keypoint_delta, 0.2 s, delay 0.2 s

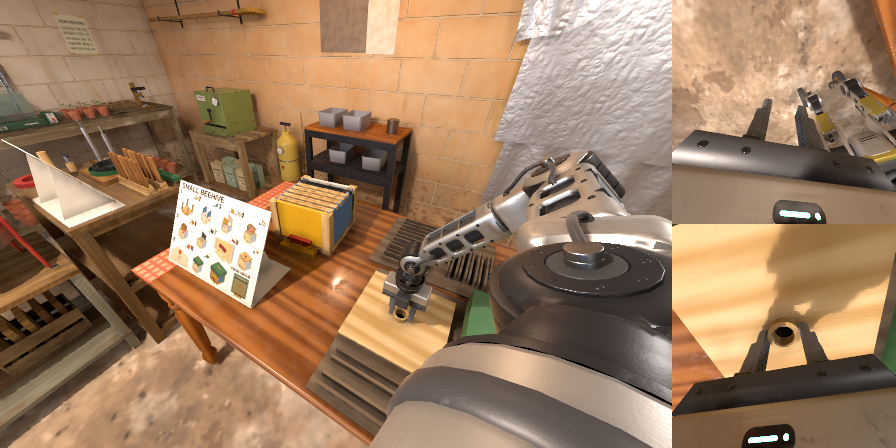R 180 597 410, 0 100 0, 86 0 -51, 41. L -398 313 33, 0 100 0, 99 0 11, 34. Base. Head -46 36. Camera 641, 0 58 81, 100 0 0

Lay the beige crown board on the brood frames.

R500494500508499495491499505 B500500500
